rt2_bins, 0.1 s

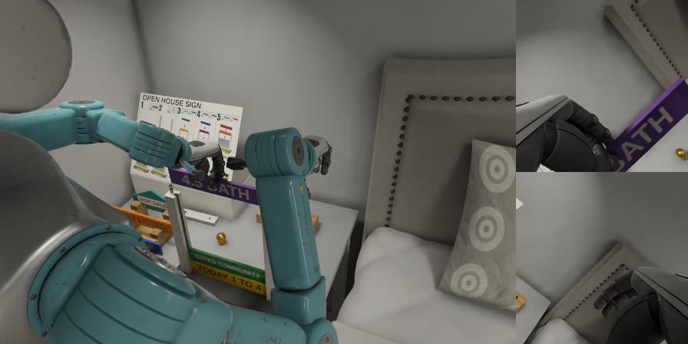R 476 -157 1181, 32 4 -95, 94 12 32, 49, tips 15 15 124, 24 78 125, 7 78 126. L 440 83 1109, 23 6 -97, -95 -19 -24, 4, tips 15 -37 124, 24 -56 125, 6 -55 125. Base. Camera -51 -478 1613, 63 55 -55, 63 -78 -6

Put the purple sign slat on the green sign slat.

0 128 128 128 128 128 128 125 128 128 128 128 128 128 128 128 128 128 128 123 127 133 128 255 128 128 128 128 128 128 128 128 128 128 128 128
